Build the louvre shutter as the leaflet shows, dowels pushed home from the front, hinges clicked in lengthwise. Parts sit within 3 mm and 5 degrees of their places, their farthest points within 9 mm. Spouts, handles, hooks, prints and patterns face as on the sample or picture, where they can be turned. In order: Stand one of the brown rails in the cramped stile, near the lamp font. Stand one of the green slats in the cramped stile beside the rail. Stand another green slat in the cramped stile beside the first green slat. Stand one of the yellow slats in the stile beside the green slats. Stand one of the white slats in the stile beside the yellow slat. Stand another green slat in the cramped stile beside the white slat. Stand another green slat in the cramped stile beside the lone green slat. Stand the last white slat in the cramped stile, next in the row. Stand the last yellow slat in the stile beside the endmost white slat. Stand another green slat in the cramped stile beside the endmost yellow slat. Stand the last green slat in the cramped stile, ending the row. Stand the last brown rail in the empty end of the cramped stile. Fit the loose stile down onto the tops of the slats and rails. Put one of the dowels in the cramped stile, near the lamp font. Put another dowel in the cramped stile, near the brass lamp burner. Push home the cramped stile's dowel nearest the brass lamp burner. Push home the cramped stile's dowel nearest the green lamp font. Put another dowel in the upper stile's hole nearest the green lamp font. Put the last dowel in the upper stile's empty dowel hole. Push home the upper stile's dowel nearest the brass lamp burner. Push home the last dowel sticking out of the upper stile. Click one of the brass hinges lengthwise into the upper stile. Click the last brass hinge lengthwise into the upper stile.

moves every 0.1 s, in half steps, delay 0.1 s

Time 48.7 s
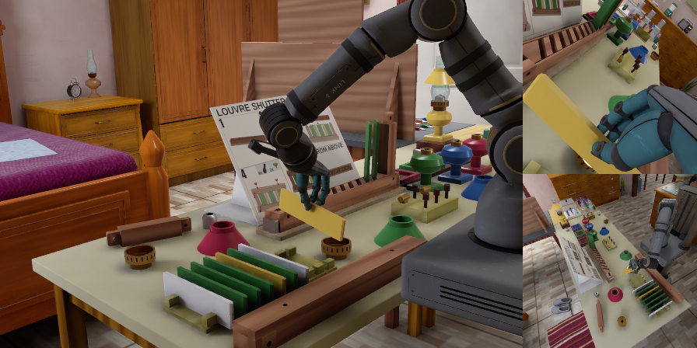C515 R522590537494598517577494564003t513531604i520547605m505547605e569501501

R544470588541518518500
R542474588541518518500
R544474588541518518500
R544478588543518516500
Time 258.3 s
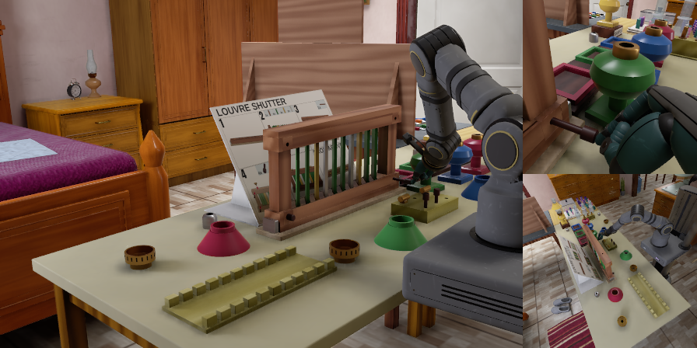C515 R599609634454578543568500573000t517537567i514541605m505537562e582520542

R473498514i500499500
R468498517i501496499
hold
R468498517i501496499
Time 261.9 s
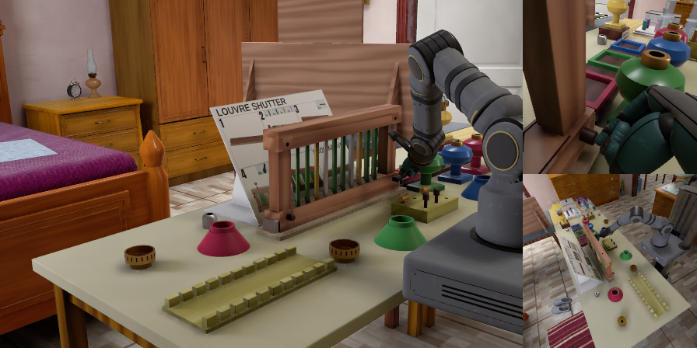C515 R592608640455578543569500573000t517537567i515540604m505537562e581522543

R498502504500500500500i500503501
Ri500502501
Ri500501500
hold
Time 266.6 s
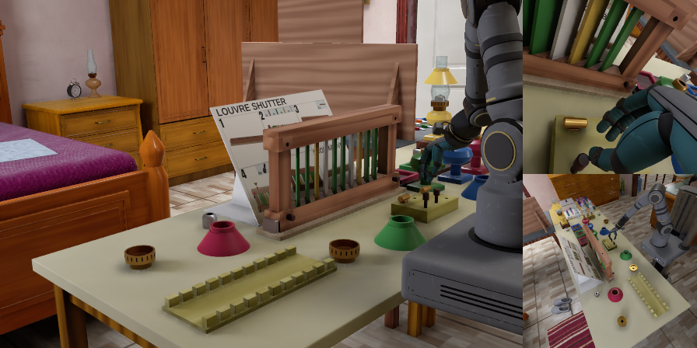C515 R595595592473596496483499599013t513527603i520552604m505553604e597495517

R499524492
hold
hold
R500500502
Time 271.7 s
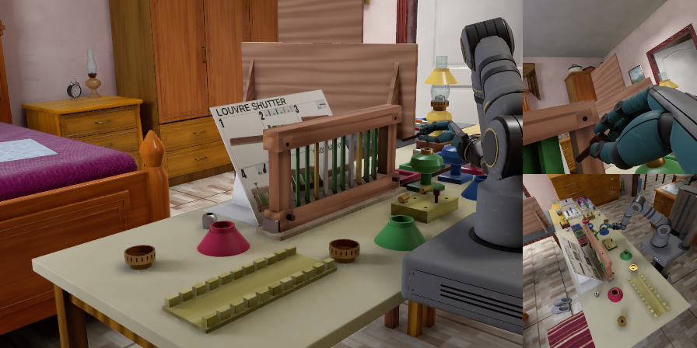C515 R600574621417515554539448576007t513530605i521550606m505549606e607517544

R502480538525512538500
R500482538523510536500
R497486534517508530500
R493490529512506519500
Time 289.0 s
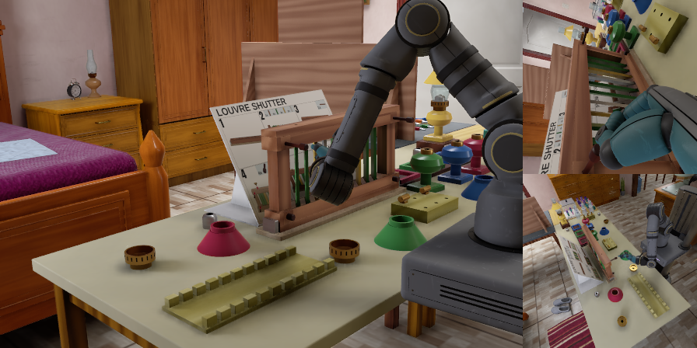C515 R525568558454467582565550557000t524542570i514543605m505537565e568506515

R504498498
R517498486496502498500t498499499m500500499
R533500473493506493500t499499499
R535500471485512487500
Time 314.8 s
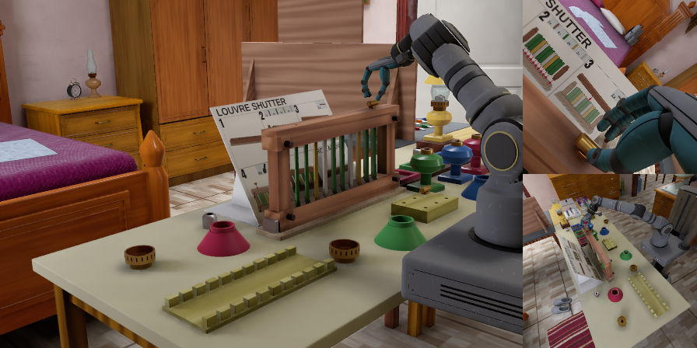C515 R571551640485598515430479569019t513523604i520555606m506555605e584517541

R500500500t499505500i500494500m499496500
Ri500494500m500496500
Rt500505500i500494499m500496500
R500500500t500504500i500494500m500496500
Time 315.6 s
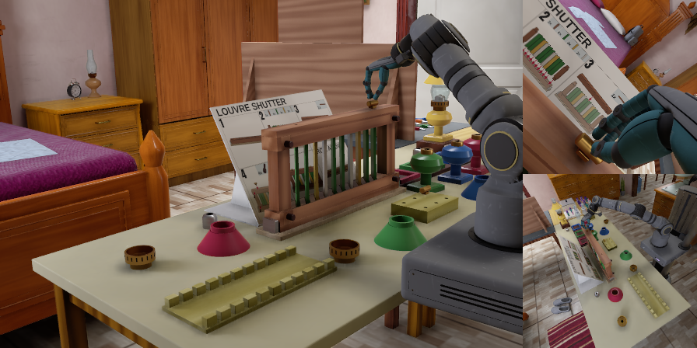C515 R571551640485598515430479568001t513532605i520544606m505546605e584517541

R500500500i500499500m500498500
Rt501504498i499497499m500498499
Rt501509497i499494499m500496498
R500502500t501514494i498492497m499494496
Rt501506498i499497499m500498499
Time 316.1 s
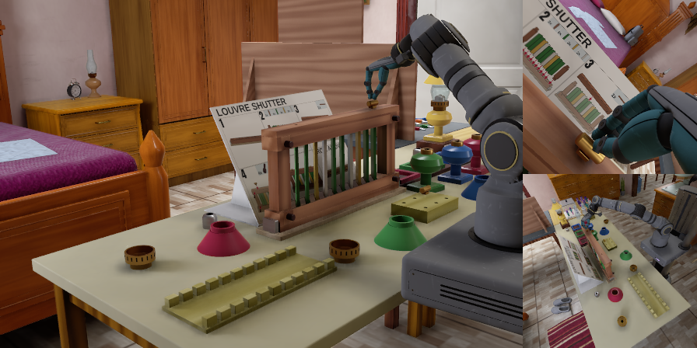C515 R571551640485598515430479568000t513535604i520542605m505543605e584517541

Rt500502499i499498499m500499500
R500504500
R500506500
hold
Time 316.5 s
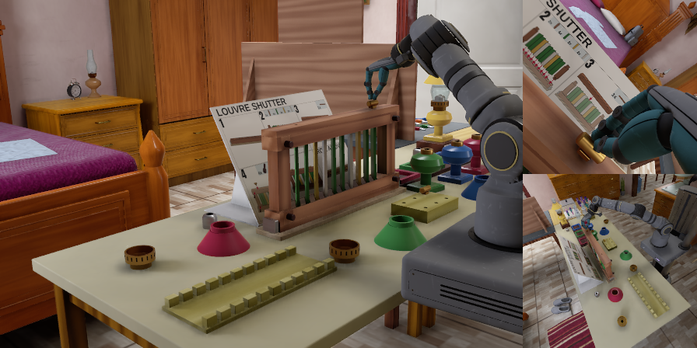C515 R571552640485598515430479568000t512536604i520541605m506543605e583517540

hold
Rt501506498i499497499m500498499
Rt501511496i498495498m499496497
Rt502513495i498494498m499495497
R500502500t502511496i498493498
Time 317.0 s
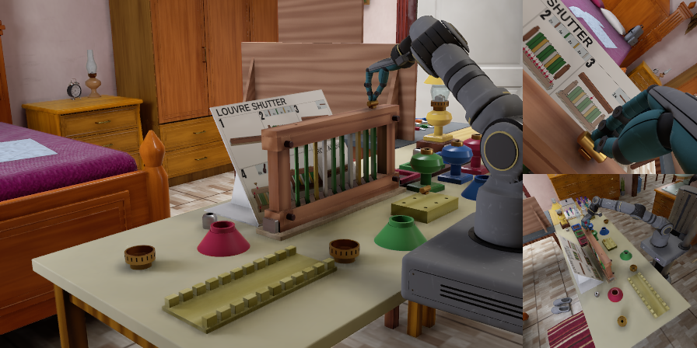C515 R571552640485598515430479568000t512536604i520541605m505542604e583517540

R504508496t501505498i499496498m500498499
R507514493
R509520495
R504526498m500498500
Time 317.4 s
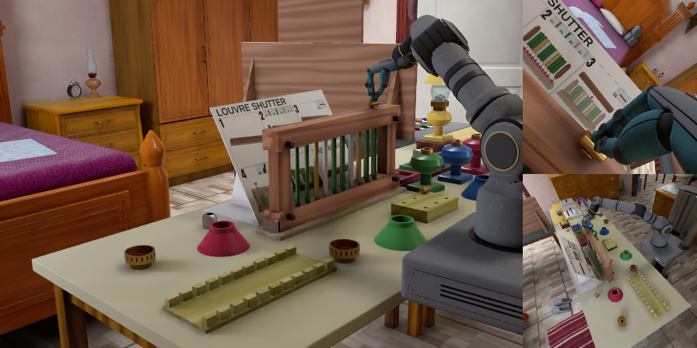C515 R572552639485598515430478568000t512536604i519539605m505542604e583517540

R502530502
R500534504
R499536506
hold
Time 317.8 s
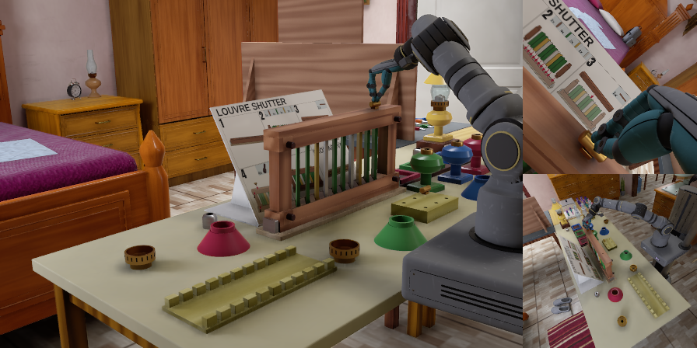C515 R573553638484597516430477568000t512535604i519539604m505542603e583516539

hold
R499524506
R498514504
R498508504
R498500502
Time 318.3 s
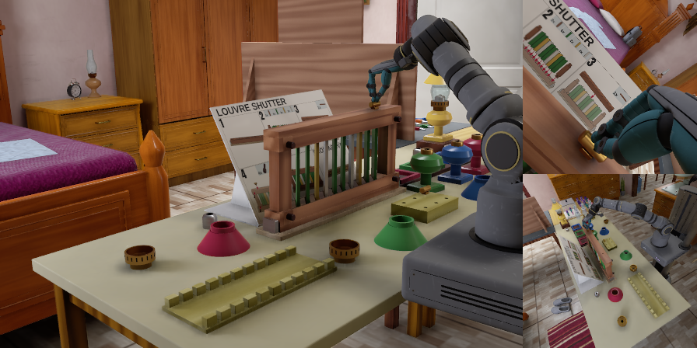C515 R573553638485598516430478568000t512535604i519539604m505542604e583517540

R500486502
R500470498
R507464487t502508498m500498499
R519472470i500499500
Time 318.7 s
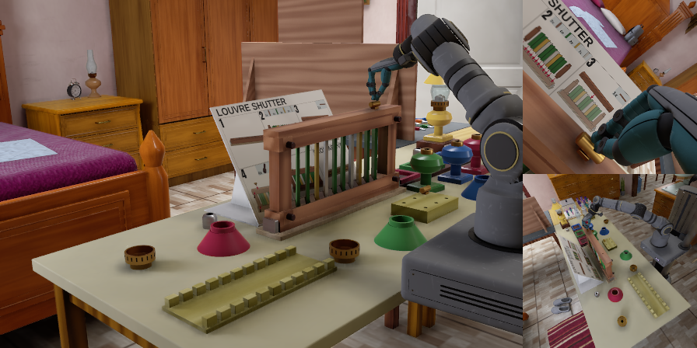C515 R572551638485598515430479569000t512535604i519539604m505542605e583516540

R535502449498500498500t502503499i500503501m500502500
R549532432496500496500t501493500i501511501m500509500
R557560425494500495500t501486500i500516500m500513500
R561576427494500495500i501514501m500513501
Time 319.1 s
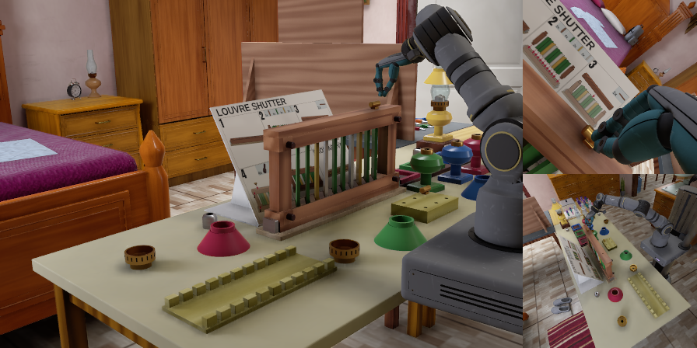C515 R577550631486598514430480569000t512535604i520542606m505544605e582510534

R560588437494502495500i500511500
R559598449494502495500e496496496
R556604465494502495500m500501500e497512516
R554610477494500495500
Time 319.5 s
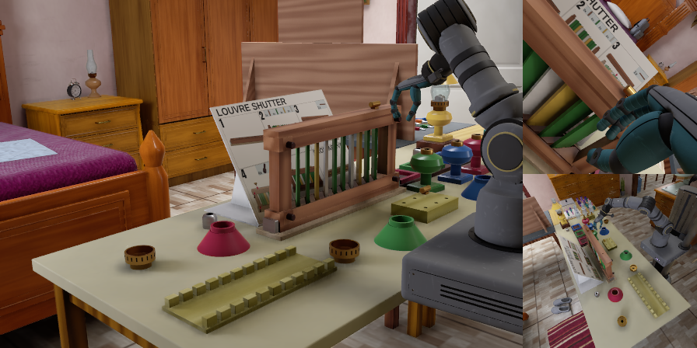C515 R588564619488599512430483570021t513523604i520557606m505557605e582506528

R551614491494500495500
R548616500496502496500
R541614508496502496500
R535608511
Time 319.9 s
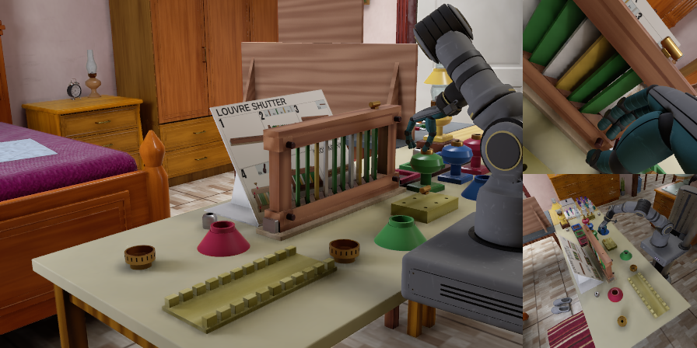C515 R597583617490599509430487570023t513522604i520557606m505557605e583511535

R523590510
R513568507498500498500
R506540503
hold
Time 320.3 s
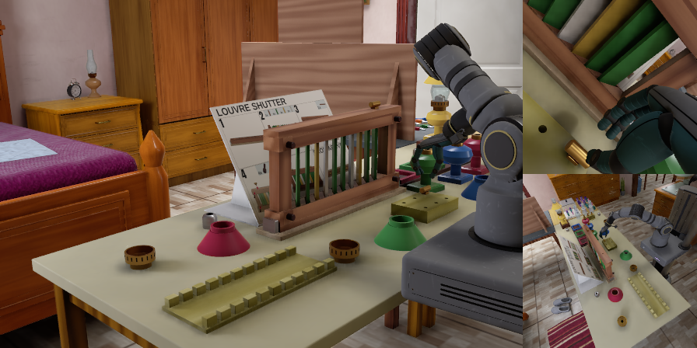C515 R602600618492599508430489571023t513522604i520557606m505557605e585520543

hold
hold
R498510502
R496520502500502500500
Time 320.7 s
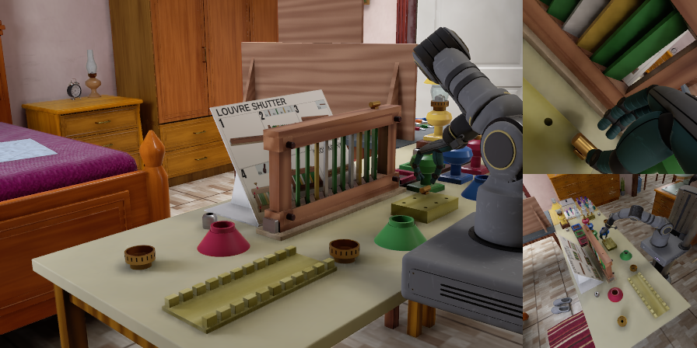C515 R602602618492599507430489571023t513522604i520557606m505557605e585521544

R496532502
R498532500
R500524500
hold
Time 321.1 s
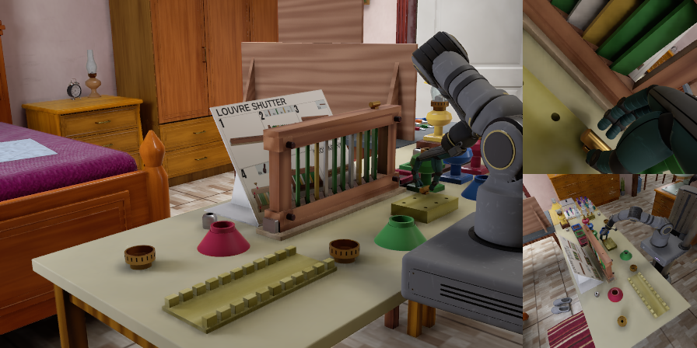C515 R602607618492599507431490572023t513522604i520557606m505557605e585523545

hold
Rt500502501i500496500m500497500
Rt500504501i500494500m500495500
R500500500m500495500
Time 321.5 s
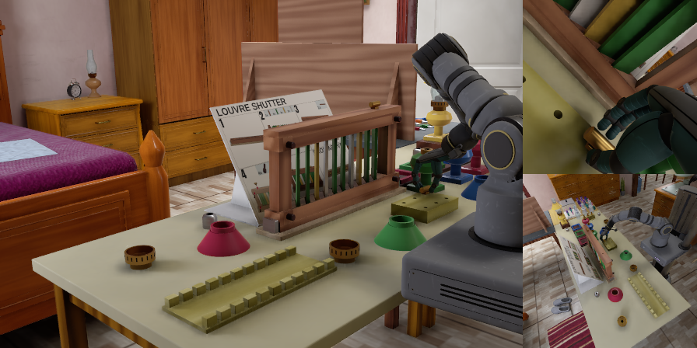C515 R602608618492599507431489572021t513522604i520556606m505556605e585524545

Rt500506500i500494500m500495500
Rt499506500i500494500m500495500
Ri500494500m500495500
Rt500505498i500497499m500498499
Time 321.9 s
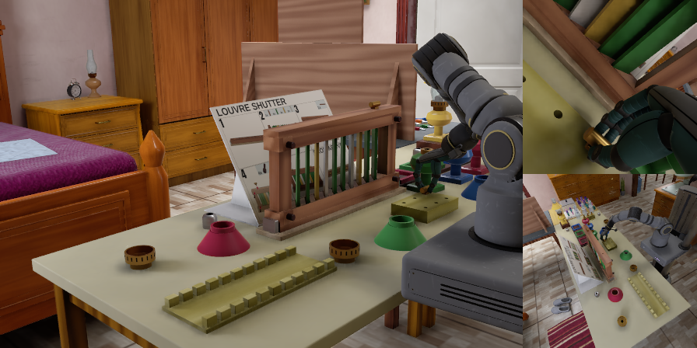C515 R602608618492599507431489572012t513526605i520550606m505551606e585524545

Rt501511496i499496498m500497498
Rt502516494i498494497m499494496
hold
Rt502515495i499492497m499493497
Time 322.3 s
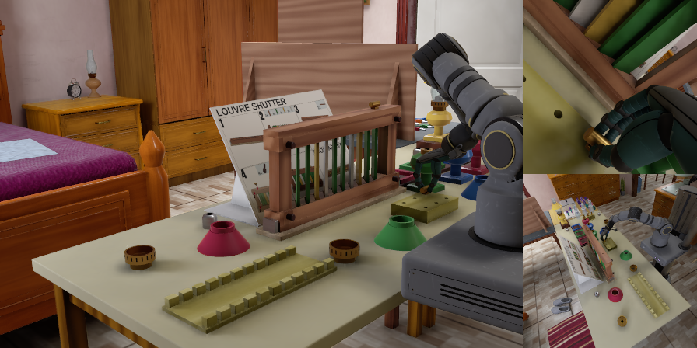C515 R602608618492599507431489572010t513528605i520550606m505551605e585524545

hold
Rm500493497
Ri498492497
hold
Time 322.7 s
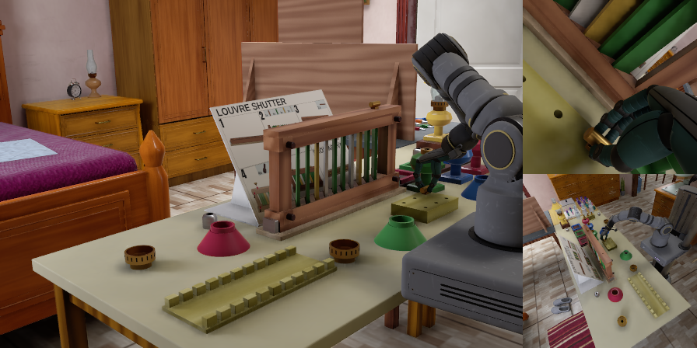C515 R602608618492599507431489572010t513528605i521550606m505551605e585524545

hold
R498480500
R494456497
R481426492e481460466
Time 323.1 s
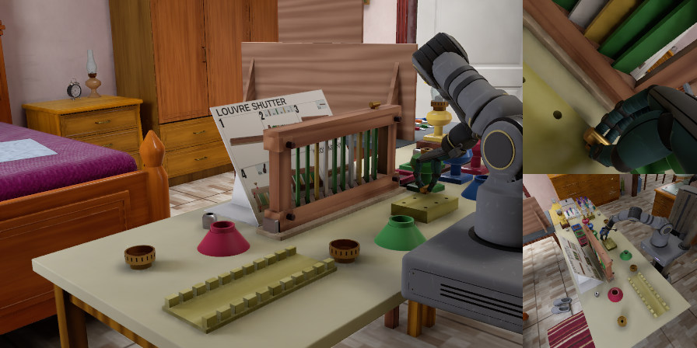C515 R602607618493599507431490572010t513528605i520550606m505550605e585523545

R463408487
R446396479
R434392474
R427392469
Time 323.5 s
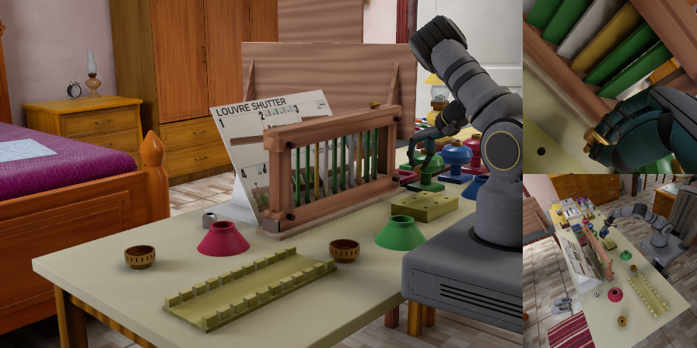C515 R595591616493599508431489572010t513528605i520550605m505550605e582515538

R423396469
R419398468
R415402468
R413406466e494462419
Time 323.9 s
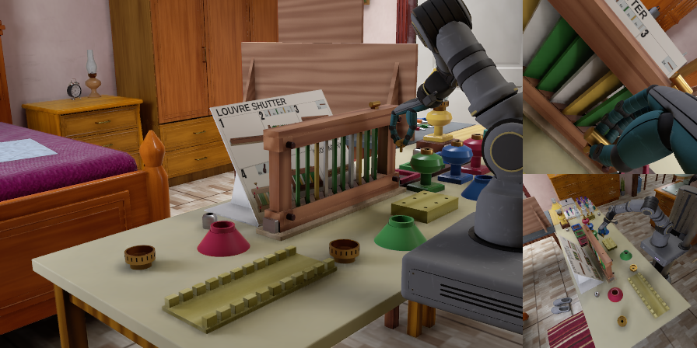C515 R582573611493599508431489572010t513528605i520550605m505550605e578504524

R409410463e495470423
R405414463500498500500
R399420460
R395428460
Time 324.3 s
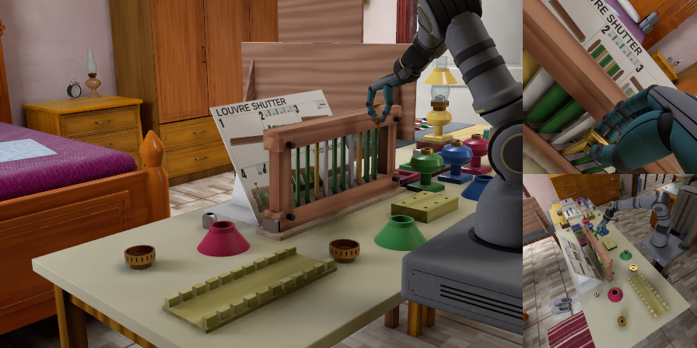C515 R566558604493599508431489571010t513528605i520550605m505550605e577498510

R391436458
R388446455
R384458455
R380472453
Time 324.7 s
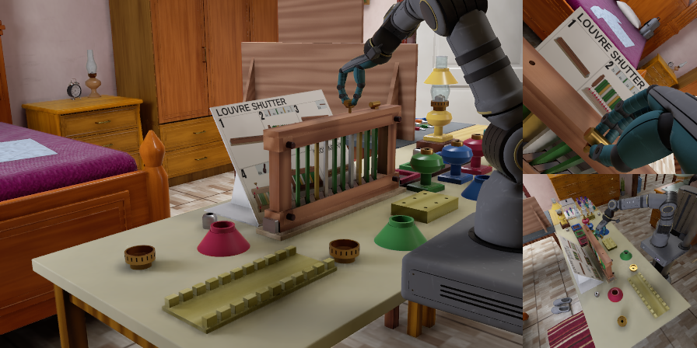C515 R547547597493599508431489571010t513528605i520550605m505550605e576497500

R380486455
R384502455
R397514460
R426526471
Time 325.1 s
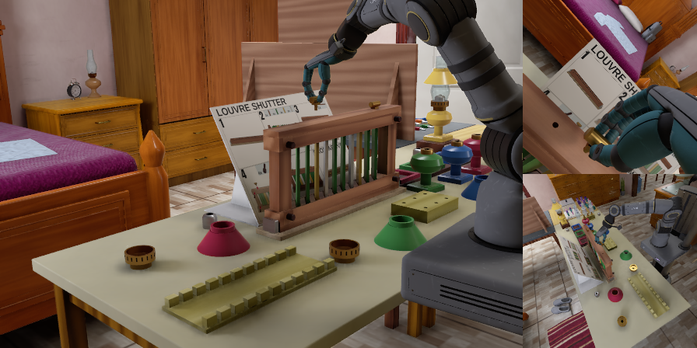C515 R527545589493599508431490571010t513528605i520550605m505550605e569500493

R455530484
R482522494
R494510499
R500502500
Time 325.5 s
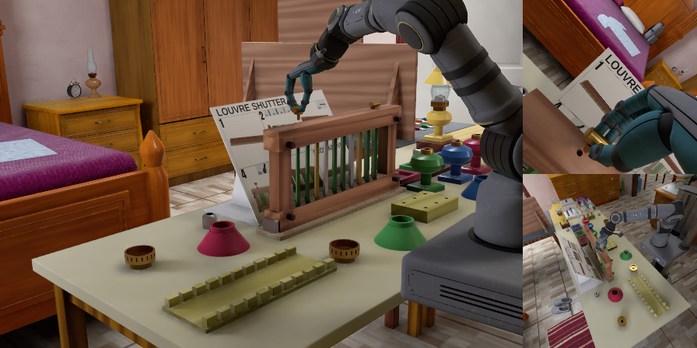C515 R519549586493599508431489571010t513528605i520550605m505550605e564503491

hold
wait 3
R502500502
R504500504
hold
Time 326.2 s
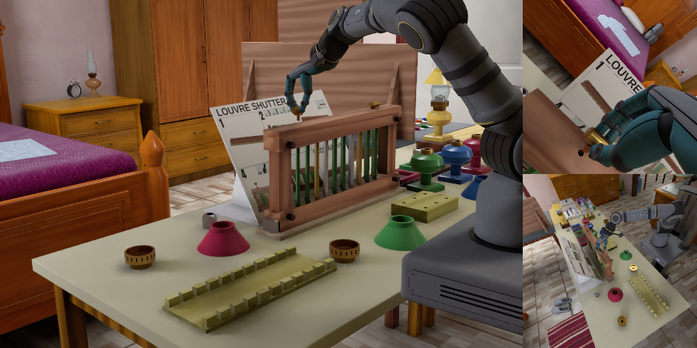C515 R519550586493599508430489571010t513528605i520550605m505550605e564503491

R502498502
hold
Rt503515495
hold
R500502502498500500500
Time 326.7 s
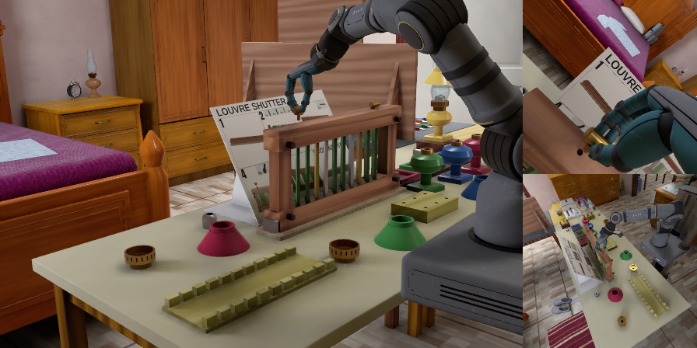C515 R519549586493599508430489571010t513528605i520550605m505550605e565503491

R498506502494502497500
R498510504492502497500
R498512504492502497500
R500512504494502497500
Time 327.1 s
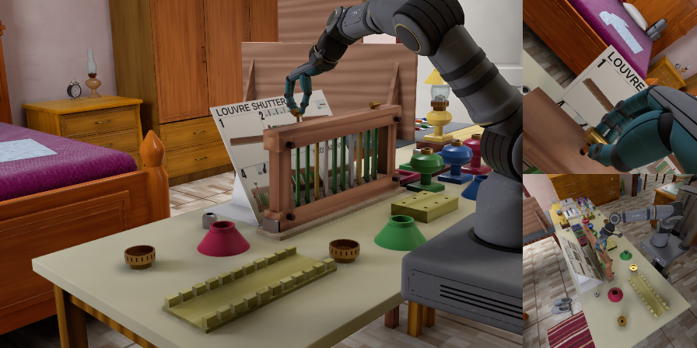C515 R519551586494600505431492572010t514528605i520550606m505550605e564503492

R500512502
R500514502
R500518502
R500518500
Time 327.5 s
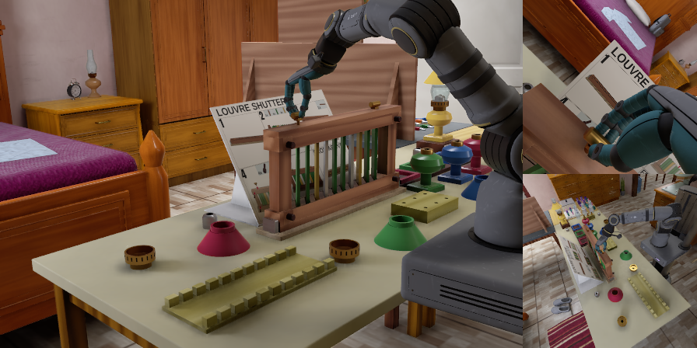C515 R518553586495600503431494573010t514528605i520550606m505550605e562504493

R502512500
hold
hold
hold
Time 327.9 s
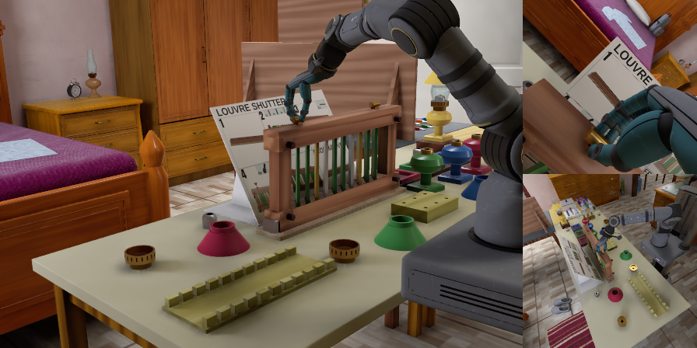C515 R519555586495600503431494573010t514527605i520550606m505550605e562505493

hold
Rt501511497i499494498m500495498
Rt500504499i500498499m500498499
Rt500499500i500501500m500501500
Rt500499500i500501500
Rt500498500i500502500m500502500
Rt500498500i500502500m500503500
R500500502t500497500i500504500m500504500
Rm500502500
Rt500499500m500501500
